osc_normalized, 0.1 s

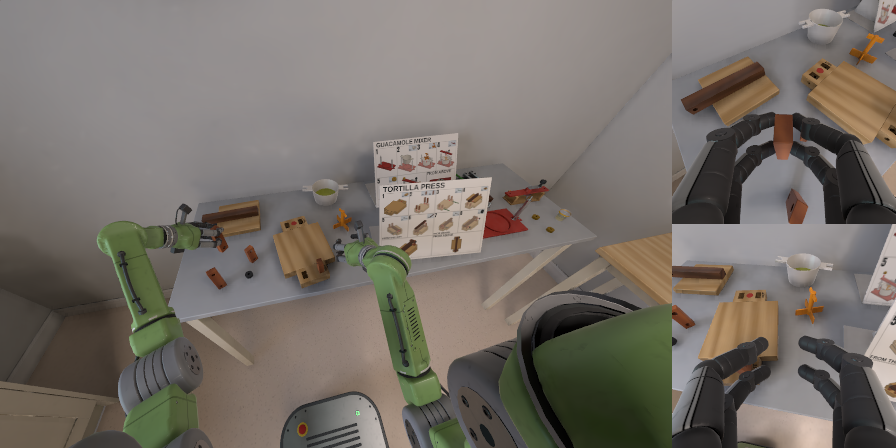R 529 -149 179, 77 14 -62, 17 -99 0, 32, tips 18 -24 146, 18 24 146, -18 24 146, -18 -24 147. L 661 268 185, 57 -43 -70, -60 -80 1, 11, tips 18 13 146, 18 -14 146, -18 -15 146, -18 13 146. Base. Camera 110 -16 752, 66 -15 -74, -22 -98 0

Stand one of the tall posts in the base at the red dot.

[0.000, -0.003, -0.001, 0.000, 0.000, 0.000, 0.49, 0.000, 0.000, 0.000, 0.000, 0.000, 0.000, 0.000, 0.000, 0.000, 0.000, 0.000, 0.000, 0.091, -0.158, 0.013, 0.006, 0.000, 0.169, 0.99, 0.000, 0.000, 0.000, 0.000, 0.000, 0.000, 0.000, 0.000, 0.000, 0.000, 0.000, 0.000, 0.000, 0.000, 0.000]
